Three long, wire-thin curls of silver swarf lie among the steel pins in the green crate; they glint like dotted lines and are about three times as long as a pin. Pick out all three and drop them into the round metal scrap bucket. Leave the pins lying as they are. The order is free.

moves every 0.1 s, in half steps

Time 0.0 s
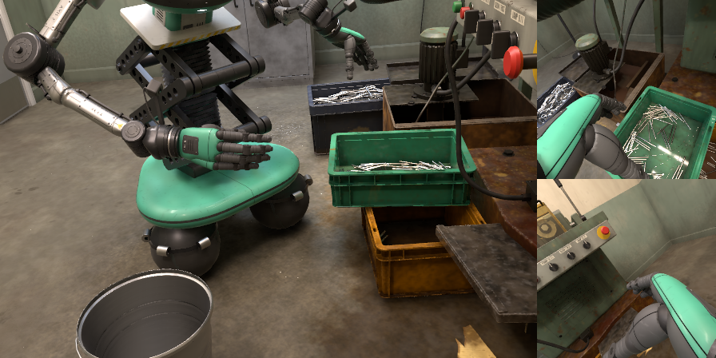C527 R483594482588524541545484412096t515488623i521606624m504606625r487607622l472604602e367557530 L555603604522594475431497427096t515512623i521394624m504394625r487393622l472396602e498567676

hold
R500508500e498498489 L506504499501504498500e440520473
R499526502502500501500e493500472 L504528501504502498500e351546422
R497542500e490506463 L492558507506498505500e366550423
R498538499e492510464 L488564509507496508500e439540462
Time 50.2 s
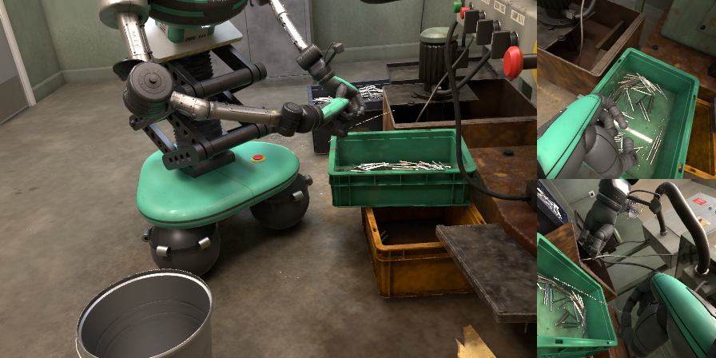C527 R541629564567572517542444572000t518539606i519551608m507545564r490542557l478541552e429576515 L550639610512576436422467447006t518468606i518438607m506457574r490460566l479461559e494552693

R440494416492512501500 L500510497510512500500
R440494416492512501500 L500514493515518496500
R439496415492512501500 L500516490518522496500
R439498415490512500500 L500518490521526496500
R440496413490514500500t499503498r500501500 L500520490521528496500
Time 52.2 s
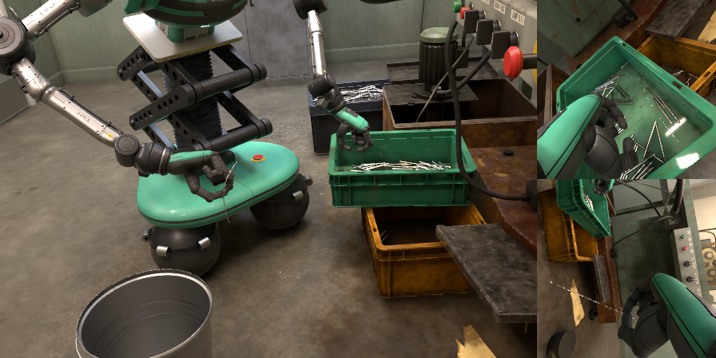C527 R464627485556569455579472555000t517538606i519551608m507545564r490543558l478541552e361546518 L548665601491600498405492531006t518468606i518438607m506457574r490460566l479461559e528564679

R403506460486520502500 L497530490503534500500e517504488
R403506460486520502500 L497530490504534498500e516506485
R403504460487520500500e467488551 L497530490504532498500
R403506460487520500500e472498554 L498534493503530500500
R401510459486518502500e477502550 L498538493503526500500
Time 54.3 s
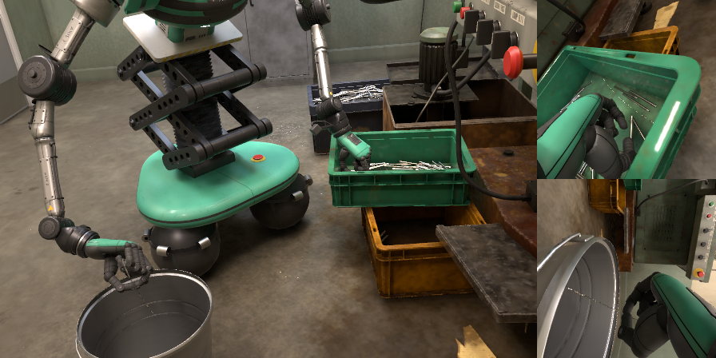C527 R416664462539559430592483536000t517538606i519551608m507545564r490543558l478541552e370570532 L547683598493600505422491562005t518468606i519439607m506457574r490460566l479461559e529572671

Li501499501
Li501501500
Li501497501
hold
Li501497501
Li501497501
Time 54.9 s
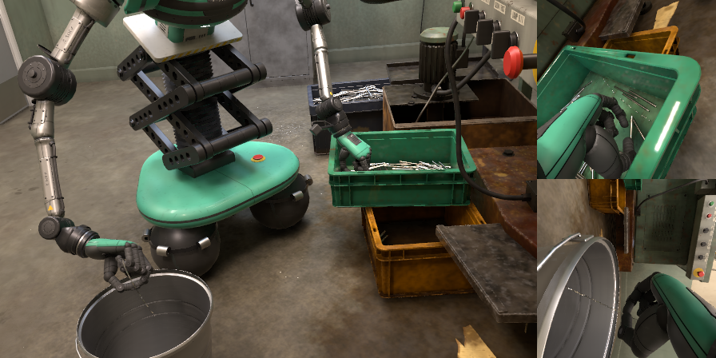C527 R416664462539560430592483536000t517538606i519551608m507545564r490543558l478541552e370570532 L547683598493600505422491562007t518468606i521436609m506457574r490460566l479461559e529572671

Li501497501
Li500497501
Li500497501
Li500497501
Ri501497498 Li500490503
Rt500501500i500499499 Li500491503
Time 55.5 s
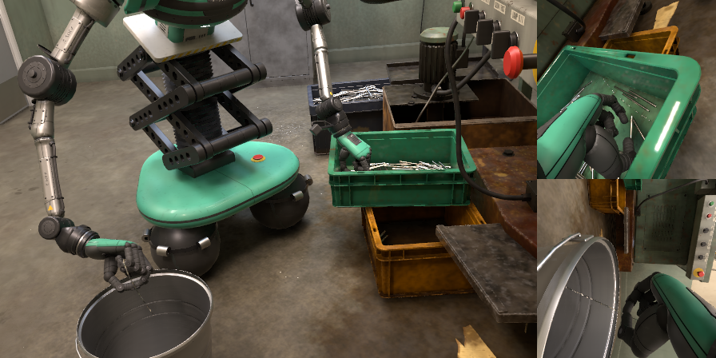C527 R416664462539559430592483536000t517538606i520551608m507545564r490543558l478541552e370570532 L547683598493600505422491562012t518468606i521426612m506457574r490460566l479461559e529572671

Rt500499500i500501500 Li500493503
Rt500498500 Li500496502
Rt500497500i500502500 Li500497502
Rt500495500i499507500m500499502r500500502l500500502 Li500497502
Rt500491501i498512500m500499505r500500503 Li500497502
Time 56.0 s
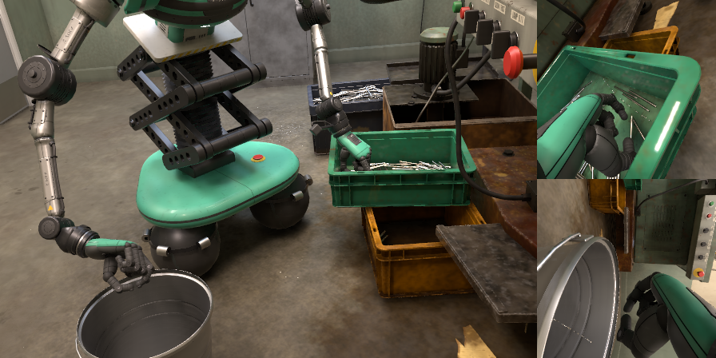C527 R416664462539559430592483536001t517534606i519556608m507544566r490542559l478541553e370570532 L547683598493600505422491562015t518468606i521419616m506457574r490460566l479461559e529572671

Rt500490501i498513500m499499507r500498506l501497503 Li500497502
Rt500494501m499500506l501498503 Li500497502
Rt500499500m500500504r500500502l501499503 Li500497502
Rr500500502 Li500496501
Rm500500502l500500502 Li500496501
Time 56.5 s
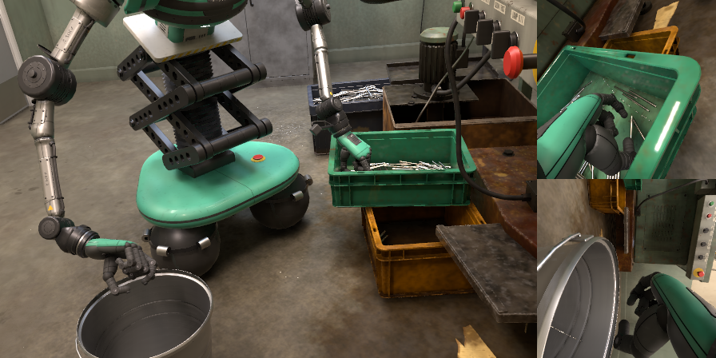C527 R416664462539560430592483536013t517527607i517567608m507543573r490541564l479539557e370570532 L547683598493600505422491562018t518468606i521414619m506457574r490460566l479461559e529572671

Rl500500502 Li500496501
Rr500499501 Li500497501
Li500497501
Rl500500501 Li500497501
Li500497501
Li501497501
Li501497501
L500500500i500497501
L501502498i500497500
L504506498i500496500
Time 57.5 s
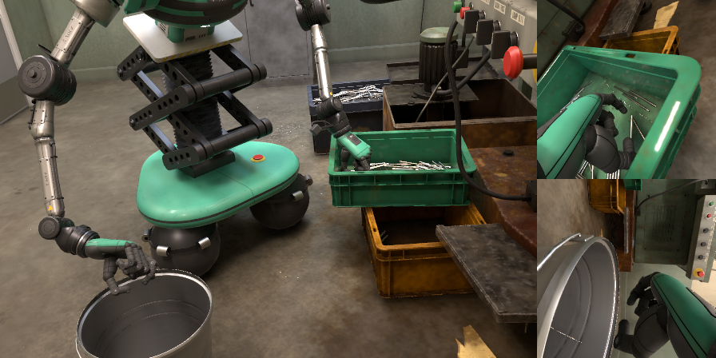C527 R416664462539559430592483536013t517528607i517567608m506543574r490540566l479539560e370570532 L547683598493600505422491562023t518468606i522403622m506457574r490460566l479461559e529572670

L504510498
L502512497i500497500
L502512497i500497500
L502510497
L502508497i500497500
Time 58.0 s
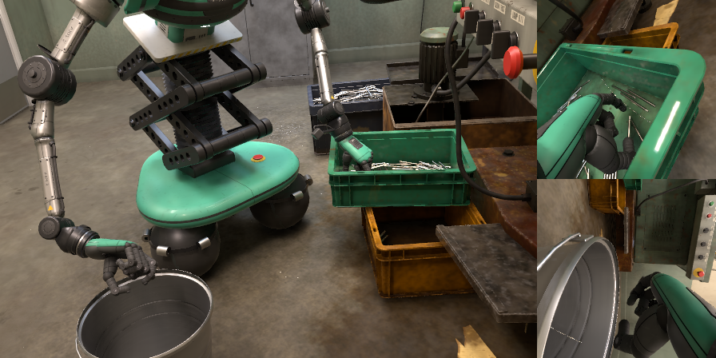C527 R416664462539560430592483536013t517528607i517567608m506543574r490540566l479539560e370570532 L548686598493600505422491562026t518468606i522398622m506457574r490460566l479461559e528574668

L501506498
Li500497500
L500500500i500497500
Li500497500
Li500497500
L500500500i499505503
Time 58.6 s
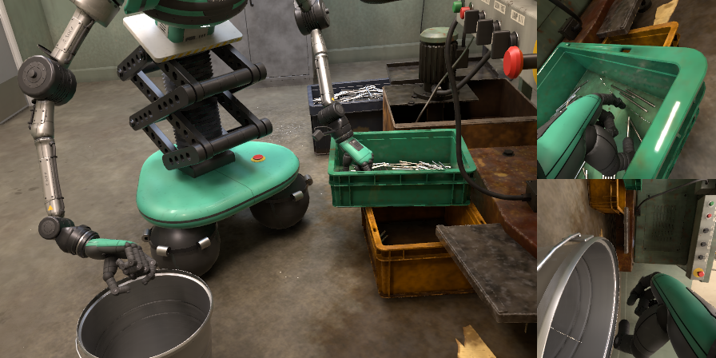C527 R416664462539560430592483536013t517528607i517567608m506543574r490540566l479539560e370570532 L548687597493600505422491562029t518468606i522392622m506457574r490460566l479461559e528575668

Li501491497
Li501488495
Li501487494
Li501493496
Li500496498
